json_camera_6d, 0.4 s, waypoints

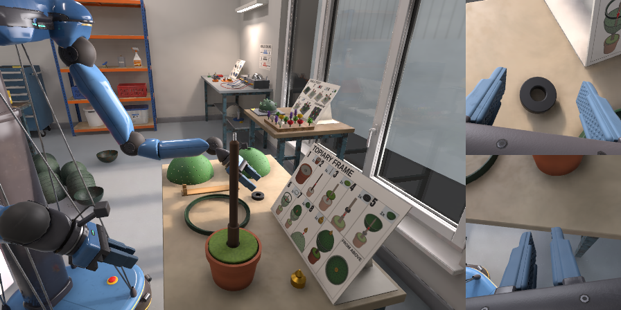R -241 237 620, 61 51 61, 51 34 -79, 20. L 89 111 1094, 75 66 3, -29 37 -88, 80. Base. Camera 595, 1 -92 -39
{"right": {"position": [-0.241, 0.237, 0.620], "rotation": [0.611, -0.789, 0.059, 0.509, 0.335, -0.793], "gripper": 0.020}, "left": {"position": [0.089, 0.111, 1.094], "rotation": [0.596, -0.654, -0.466, -0.288, 0.368, -0.884], "gripper": 0.080}, "base": [0.000, 0.000, 0.000]}

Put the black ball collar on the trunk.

{"right": {"position": [-0.240, 0.237, 0.621], "rotation": [0.611, -0.789, 0.060, 0.509, 0.334, -0.793], "gripper": 0.020}, "left": {"position": [0.103, 0.159, 1.110], "rotation": [0.598, -0.656, -0.462, -0.280, 0.368, -0.886], "gripper": 0.080}, "base": [0.000, 0.000, 0.000]}
